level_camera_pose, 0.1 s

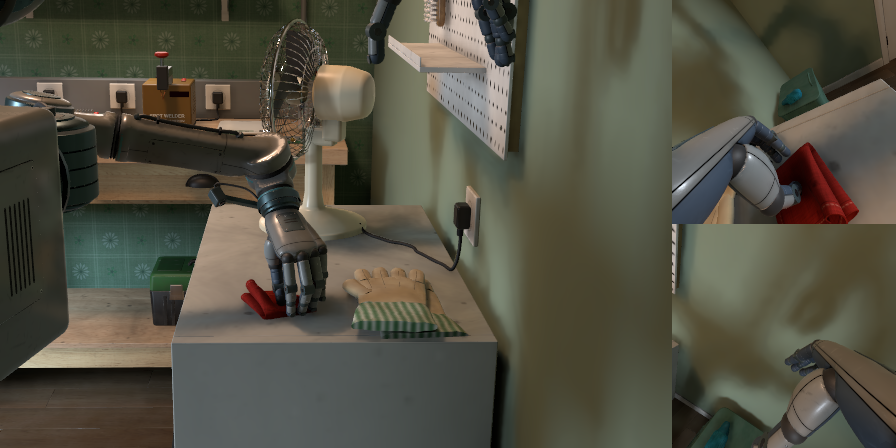R 96 76 868, 0 100 0, 100 0 4, 93, tips 15 -10 122, 21 103 119, 4 105 123, -13 105 119, -28 101 98. L -62 482 1282, 3 100 -5, -44 5 90, 36, tips 15 -22 122, 21 -73 123, 4 -73 123, -13 -74 119, -27 -75 108. Camera 501, 0 27 96, 100 -2 0
R524519467500600500600500504093t500500500i500500500m500500500r500500500l500500500 L484621571503600495456505590036t500500500i500500500m500500500r500500500l500500500

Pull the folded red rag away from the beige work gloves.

L484621567502600495459505591036t501500500
